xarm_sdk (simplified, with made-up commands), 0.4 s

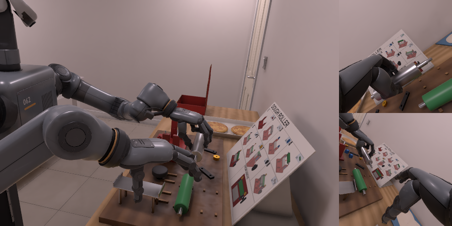R 533 -310 214, 33 16 -93, 85 38 37, 96, tips 17 -13 122, 29 106 123, 6 107 125, -18 107 121. L 644 -21 159, 37 -11 -92, -90 20 -39, 32, tips 16 -22 123, 26 -70 125, 6 -71 124, -13 -41 58. Camera 522 -720 509, 3 94 -33, 100 -1 7
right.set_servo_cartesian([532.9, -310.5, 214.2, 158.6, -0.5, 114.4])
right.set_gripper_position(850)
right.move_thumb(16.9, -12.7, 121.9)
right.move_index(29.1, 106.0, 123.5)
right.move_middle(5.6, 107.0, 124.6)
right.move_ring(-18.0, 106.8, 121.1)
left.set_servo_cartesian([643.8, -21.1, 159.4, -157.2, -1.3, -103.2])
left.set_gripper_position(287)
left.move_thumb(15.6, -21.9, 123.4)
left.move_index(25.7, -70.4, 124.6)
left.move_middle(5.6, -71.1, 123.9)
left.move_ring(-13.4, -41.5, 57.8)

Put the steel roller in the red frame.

right.set_servo_cartesian([532.2, -310.5, 215.1, 158.5, -0.4, 114.4])
right.move_thumb(16.8, -12.7, 121.9)
left.set_servo_cartesian([608.7, 86.8, 197.1, -153.7, -1.1, -102.9])
left.set_gripper_position(154)
left.move_thumb(24.3, -72.9, 96.9)
left.move_index(23.7, -42.0, 114.3)
left.move_middle(5.6, -45.2, 112.0)
left.move_ring(-13.4, -42.3, 56.2)
